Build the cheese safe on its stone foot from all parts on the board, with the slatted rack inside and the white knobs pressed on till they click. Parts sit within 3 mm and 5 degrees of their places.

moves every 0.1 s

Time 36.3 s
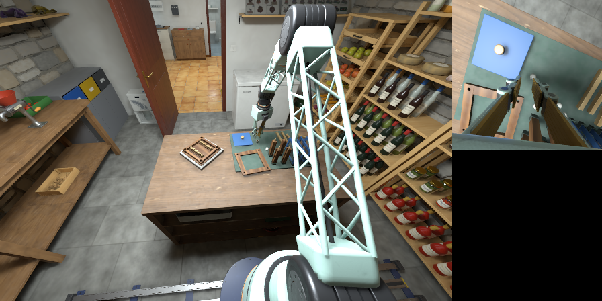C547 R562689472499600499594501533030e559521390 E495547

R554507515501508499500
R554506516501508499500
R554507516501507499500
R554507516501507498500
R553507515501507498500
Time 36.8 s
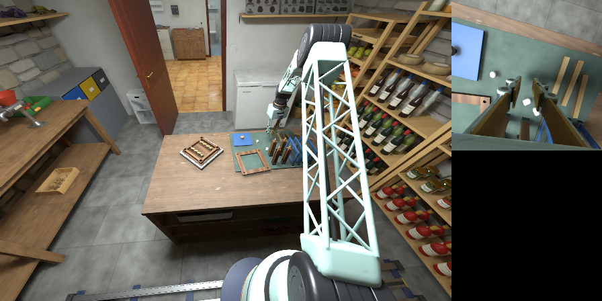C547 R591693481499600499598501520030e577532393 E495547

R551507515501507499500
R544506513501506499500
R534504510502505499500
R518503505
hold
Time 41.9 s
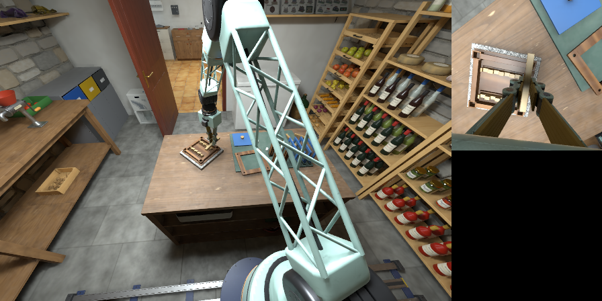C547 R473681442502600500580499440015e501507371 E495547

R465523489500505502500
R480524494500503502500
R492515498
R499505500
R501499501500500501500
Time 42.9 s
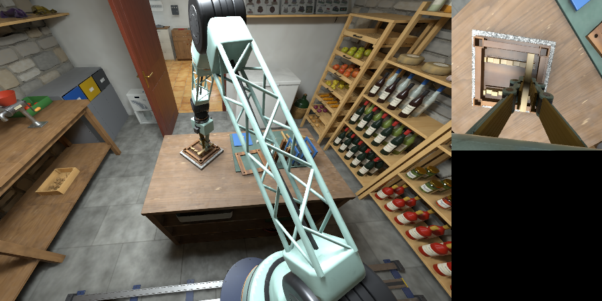C547 R463691439500600500577500436015e493514373 E495547

R500505500
R500505500
R500506500
R500507500
R500506500
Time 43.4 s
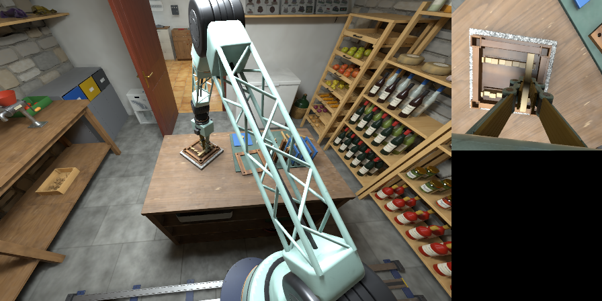C547 R463694439500600500577500436015e493516374 E495547

R500503500
R500500500
hold
hold
hold
hold
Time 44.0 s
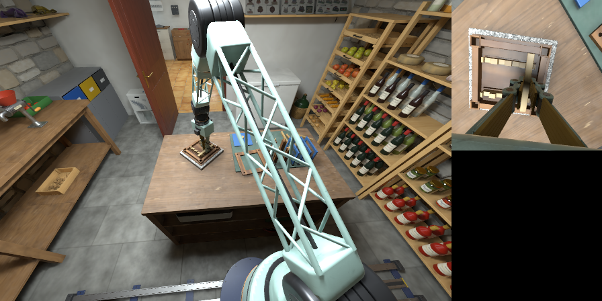C547 R463694439500600500577500436015e493516374 E495547

hold
R500500500500500500510
R500500500500500500506
hold
hold
hold
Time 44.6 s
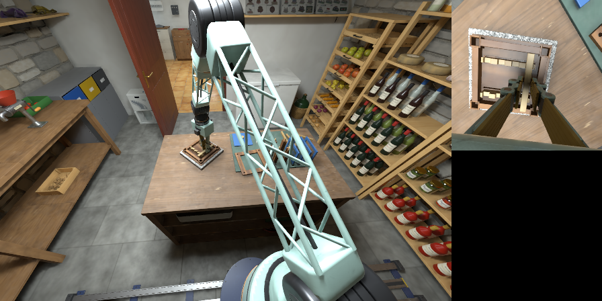C547 R463694439500600500577500436021e493516374 E495547

hold
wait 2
R501484500
R505468501500499500503
R522464505500496500500
R540473510499494500500
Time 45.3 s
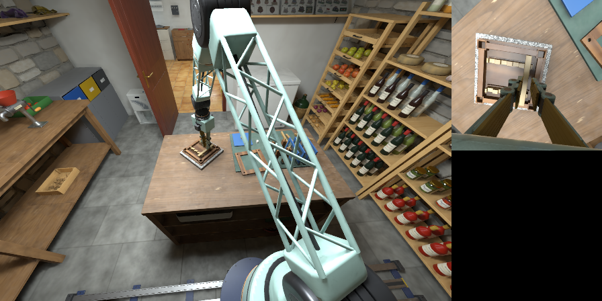C547 R466684440500600501578501438021e497508371 E495547

R552485513499492500500
R555491512499491500500
R555497513499491500500
R556500514500492499500
R556501513500492499500
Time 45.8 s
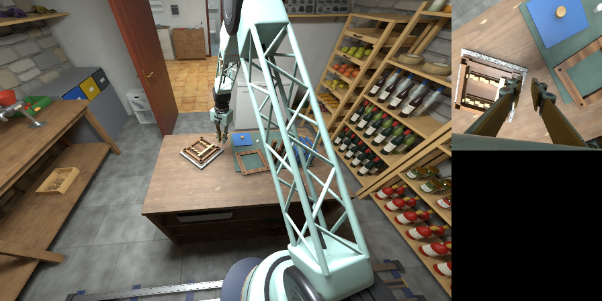C547 R495680447499600500587501451024e516504374 E495547

R555503512500491499500
R555505513500491499500
R555504513500491498500
R555504513501492498500
R555506513501492499500
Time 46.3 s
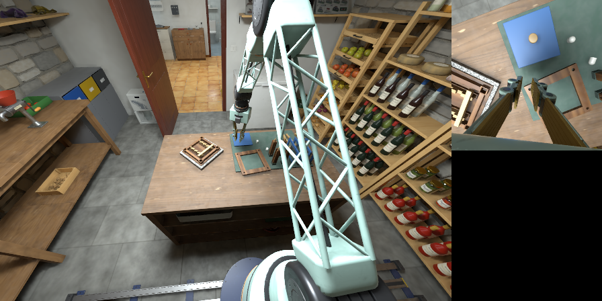C547 R521681453499600499593501465024e534506380 E495547

R556507513501491499500
R555507513500491499500
R554507512500492498500
R555507513501492498500
R555508513501491499500
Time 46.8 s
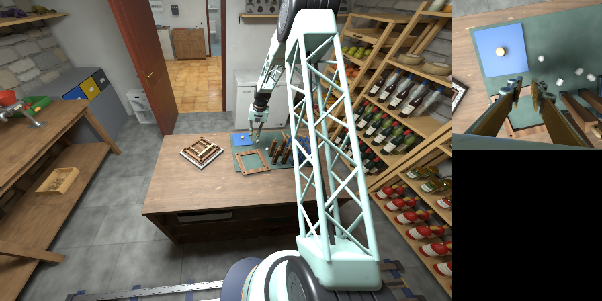C547 R554685461499600499598501481024e553511384 E495547

R555508513501491499500
R554507513501492499500
R554507513501492498500
R555508513501491498500
R555507513501491499500
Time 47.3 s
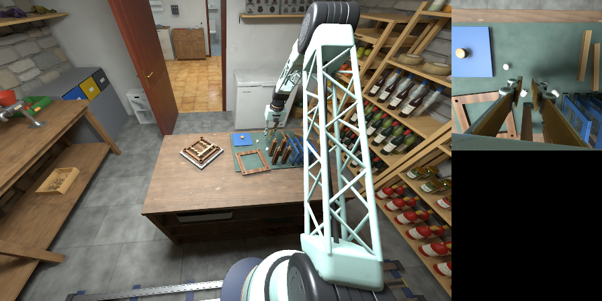C547 R583689468499600499600501498024e572520388 E495547

R555507512501492499500
R555508513501492499500
R554508513501491498500
R555507513501491498500
R554507513501492499500
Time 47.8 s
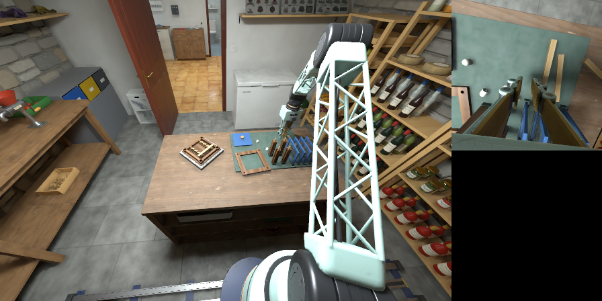C547 R609692474499600498599501513024e590531390 E495547

R553507513502492499500
R545507511502493499500
R533505508502495498500
R517503504501497498500
R505501502
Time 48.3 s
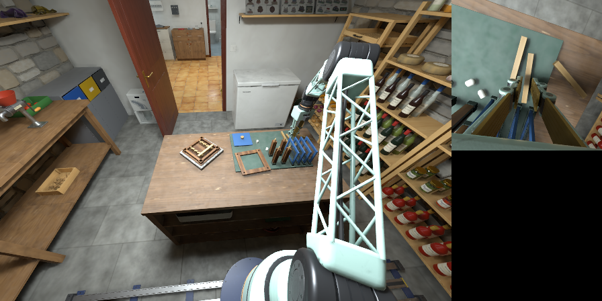C547 R633696480499600499597502526024e602542390 E495547

hold
hold
R499511500
R499522500
R499527500
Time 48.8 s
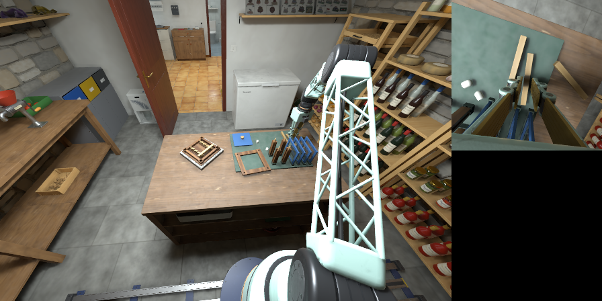C547 R633700480500600499597500526024e602544392 E495547

R499520500
R500509501
R500504500
hold
R500499500501500500476
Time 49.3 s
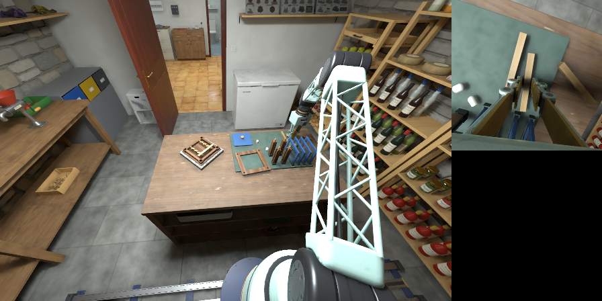C547 R633706480500600500597500526024e602548393 E495547

hold
hold
hold
hold
hold
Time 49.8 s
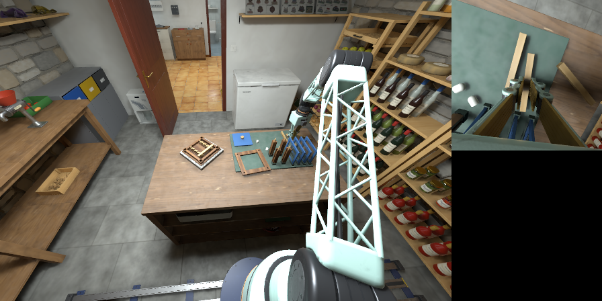C547 R633706480500600500597500526015e602547393 E495547

R500485500
R500467500
R500451499
R500447500499500500500
R500446500
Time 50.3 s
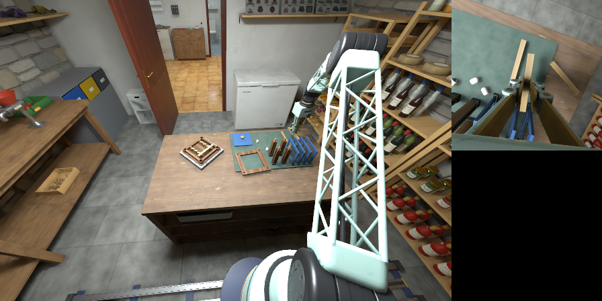C547 R633688480501600502597499526015e601535388 E495547

R498445500
R490449498499502500500
R479455496499503500500
R464469493499505500500
R452481491498507500500
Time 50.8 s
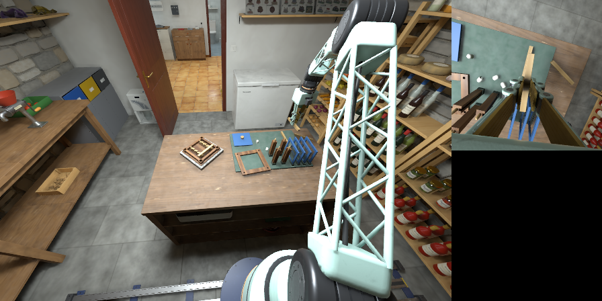C547 R622663478501600502598499520015e593517381 E495547

R446491490498508500500
R445494490499508501500
R445497490499508501500
R446499489499508502500
R446501489499509502500
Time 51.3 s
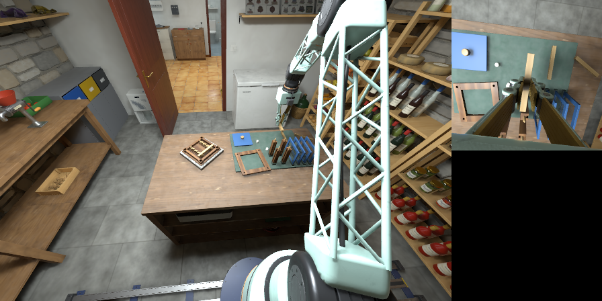C547 R593660472501600501600498504015e576506378 E495547

R446502489499509501500
R445502490499508501500
R445502490499508501500
R446503489499508501500
R446504490499508501500
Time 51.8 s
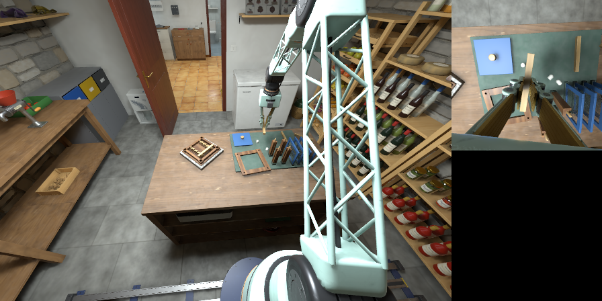C547 R567662467502600500599498490015e559501377 E495547

R446504490500508502500
R446504490500508502500
R446505489500508502500
R446505489499508501500
R446506489499508501500
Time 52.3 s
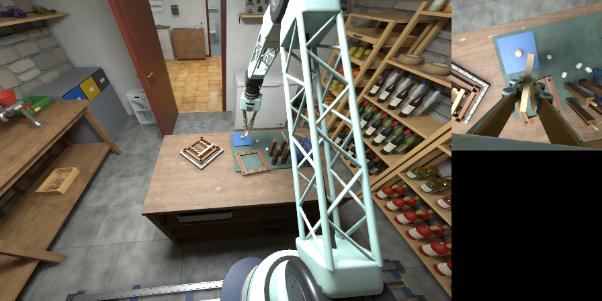C547 R535665460502600500596499473015e542499375 E495547

R446506490500508501500
R447507490500508501500
R447507489500508501500
R446508489500508502500
R446508489500508502500
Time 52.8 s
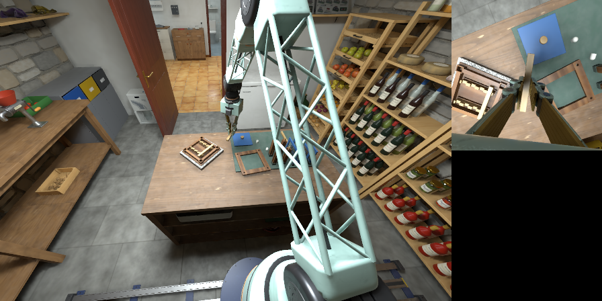C547 R506668454502600500591499459015e525500373 E495547

R446508489500508501500
R447509490500508501500
R447510490500508501500
R448512490500508502500
R448515490500508502500
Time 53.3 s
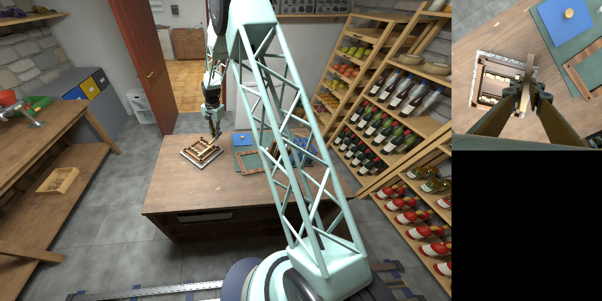C547 R477674449502600500584499445015e507504372 E495547

R448517490500508502500
R451522490500507501500
R457527491500506501500
R472529495501504501500
R487528498501502502500
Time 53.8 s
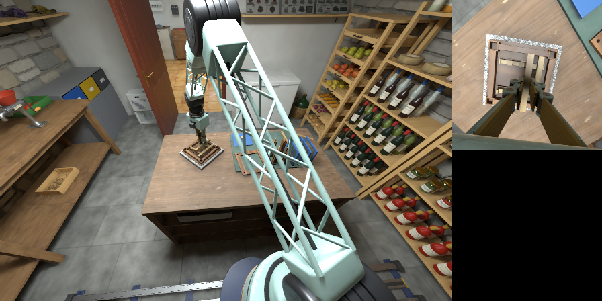C547 R457687444503600500577498436015e490515372 E495547

R497517500
R500506500
hold
hold
hold
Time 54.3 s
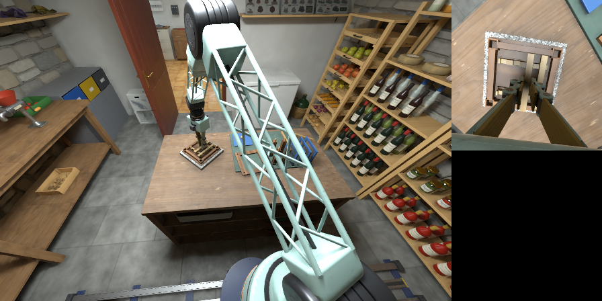C547 R456690444500600500577500436015e490517374 E495547

R501502500
R501504500
R501505501500501500500
R500505500
R500506500
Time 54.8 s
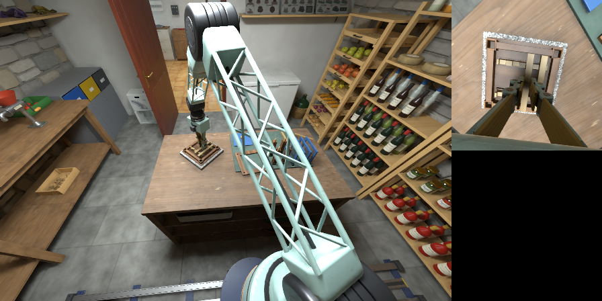C547 R456692444500600500576500436015e490519375 E495547

R500506500
R500506500
R500505500
hold
R500500500
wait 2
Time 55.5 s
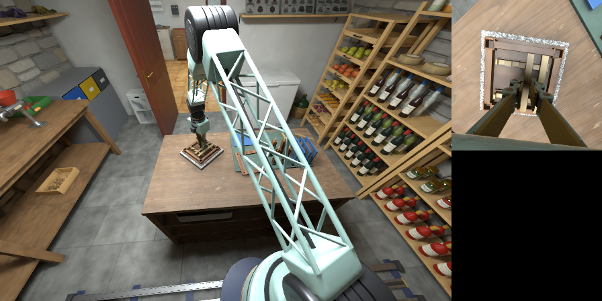C547 R456694444500600500576500436015e489520375 E495547

hold
hold
hold
R500500500500500500510
R500500500500500500506
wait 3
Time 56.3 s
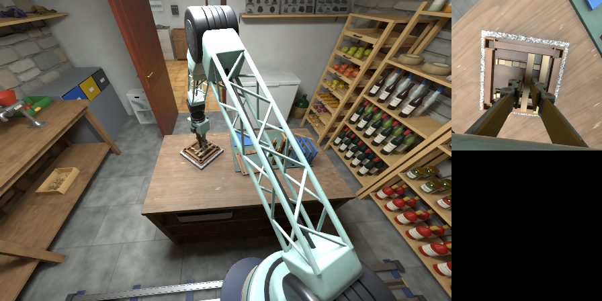C547 R456694444500600500576500436021e489520375 E495547

hold
R501484500
R505469501500499500509
R520464505500497500500
R537473510499495500500
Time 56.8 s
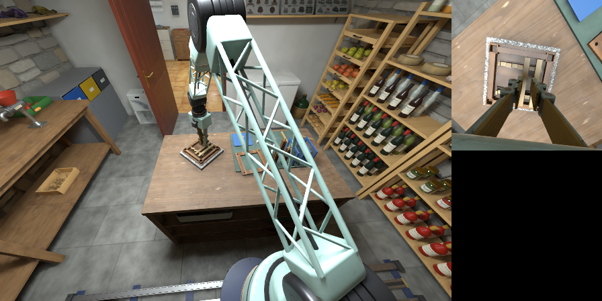C547 R462683446500600501578500438025e493513372 E495547

R549484514499493500500
R553490514499493500500
R554497513499493500500
R555501514499493499500
R555501513500493499500
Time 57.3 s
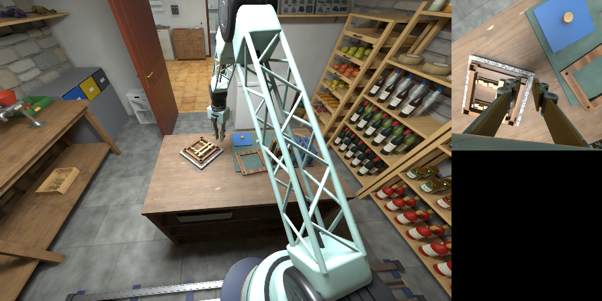C547 R490680453499600500586500449030e511508376 E495547

R553502514500493499500
R554503514500492499500
R554504514501492499500
R554505513501493498500
R554506513500493498500
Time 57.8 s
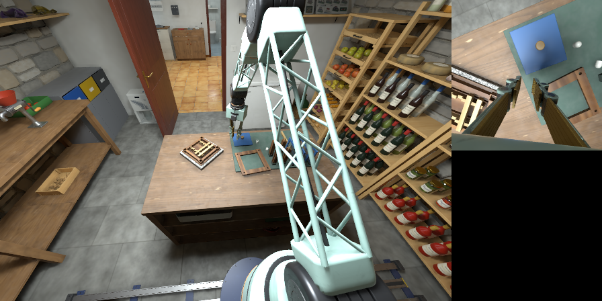C547 R519681461499600500592500462030e529510382 E495547

R553507514500493499500
R554507514501493499500
R554507514501493499500
R553507514501493499500
R553508514501493499500
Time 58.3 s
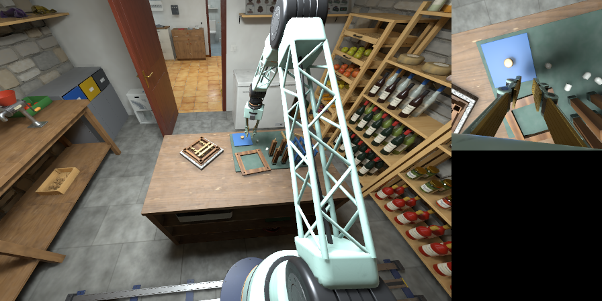C547 R547685468499600499597501474030e548515386 E495547

R553507513501493498500
R554507513501493498500
R553507514501493499500
R553507514501493499500
R553508514501493499500
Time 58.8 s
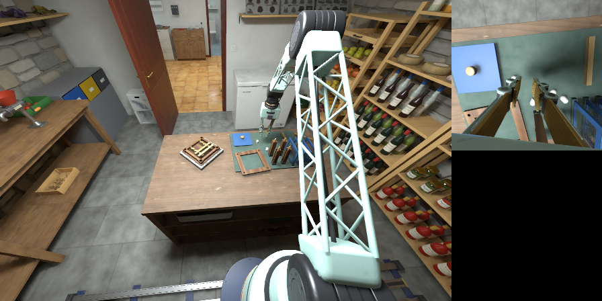C547 R576689476499600499599501488030e565523390 E495547

R553508513501493499500
R554508513501493499500
R554507514501493498500
R554507514501493498500
R553507514501493499500
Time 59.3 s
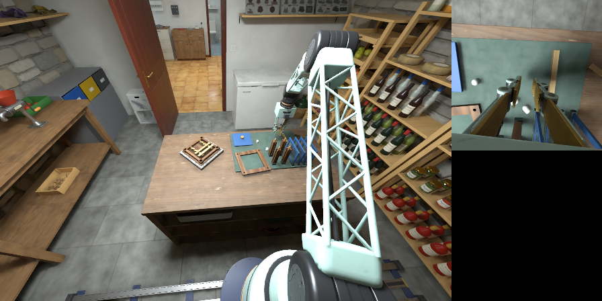C547 R602692482500600499600500500030e583534393 E495547

R551508513501493499500
R543506511501494499500
R532505508502496499500
R517503505502498498500
R506501502501499498500
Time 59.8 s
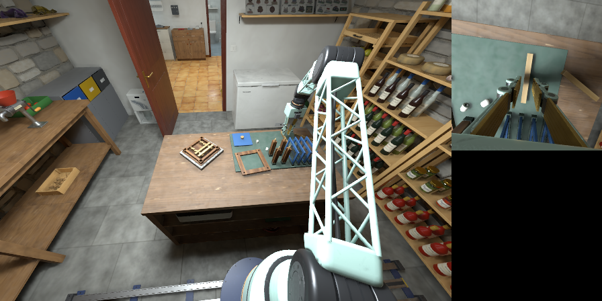C547 R622696487499600500600501510030e595545394 E495547

hold
hold
R499512500
R499523500
R499527500
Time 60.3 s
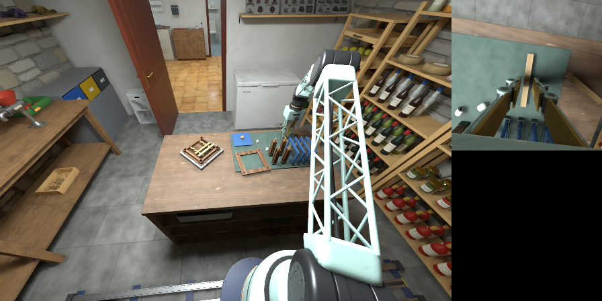C547 R622702487500600499600500510030e594548395 E495547

R499520500
R500510500
R500504500
hold
R500500500501500500470
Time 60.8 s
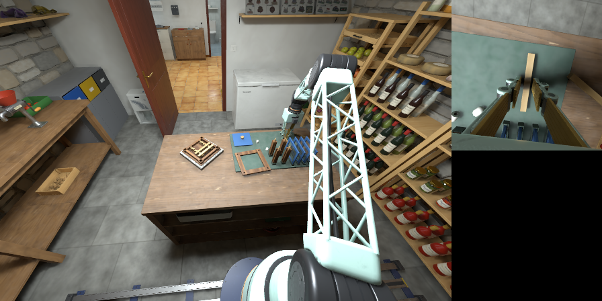C547 R622705488500600500600500510030e595551397 E495547

hold
hold
hold
hold
hold
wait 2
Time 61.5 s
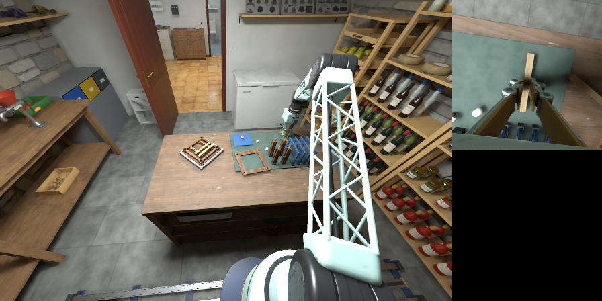C547 R622706488500600500600500510015e595551396 E495547

R496485499500501500500
R489471497
R475464494500503500500
R461472491499505500500
R451479490498507500500
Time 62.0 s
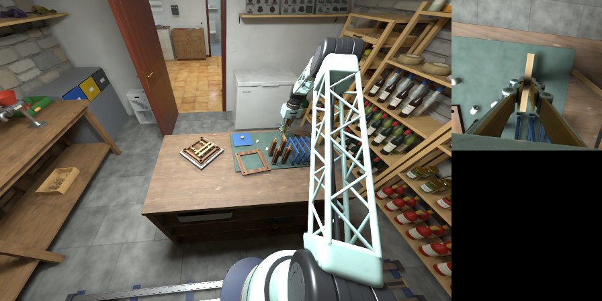C547 R612694485501600502600499505015e588537393 E495547

R447482489498507500500
R447486489498506501500
R447489489498506501500
R447489489499507501500
R447491489499507501500
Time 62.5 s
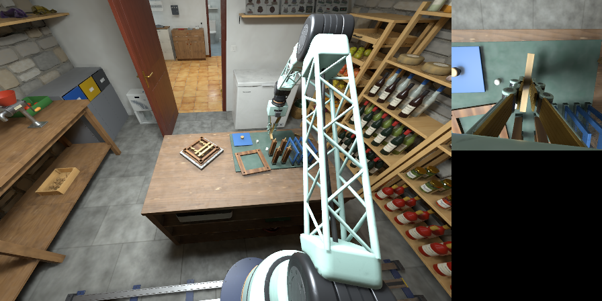C547 R584686479502600501600498492015e571524390 E495547

R446491488499507501500
R446492489499507501500
R446493488499507501500
R447494489499507502500
R447494489499507502500
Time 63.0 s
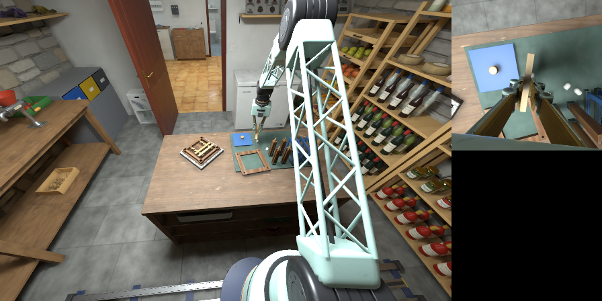C547 R558682473502600501598498480015e553515387 E495547

R447494489499507501500
R447496488499507501500
R446495489499507501500
R446495489499507501500
R446496488499507501500
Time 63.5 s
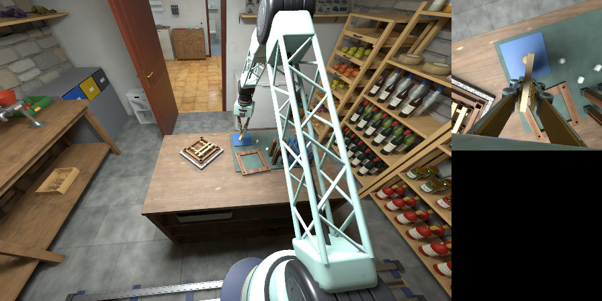C547 R527679467502600500594498466015e535511383 E495547

R446497488500506501500
R446497489500506501500
R447497489500507501500
R447498489499507501500
R446498488499507502500
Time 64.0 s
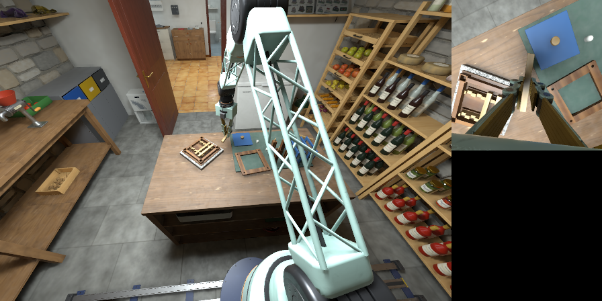C547 R498678460502600500589498454015e517510379 E495547

R446499489500507502500
R446501489500507501500
R446503488500507501500
R446505488500507501500
R448507489500506501500
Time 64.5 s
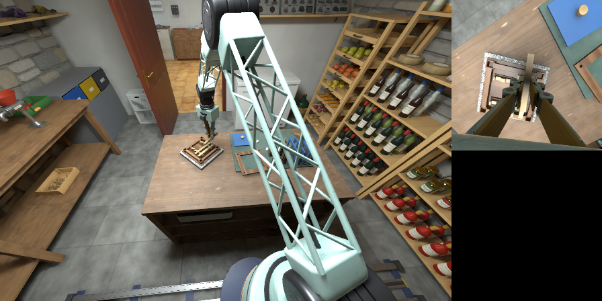C547 R469678454502600500582498443015e499512375 E495547

R449512490500506502500
R454520490500506502500
R469525493501504502500
R486526497501502501500
R497517499
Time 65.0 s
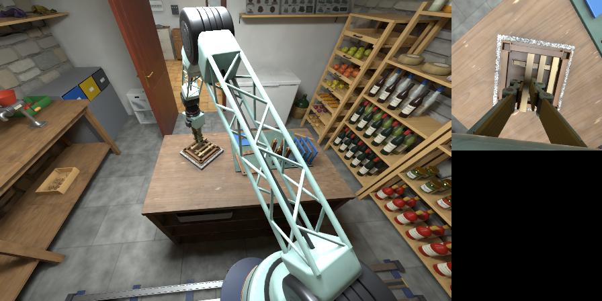C547 R450687450502600500577498436015e486521375 E495547

hold
hold
hold
R500501501
R501502500
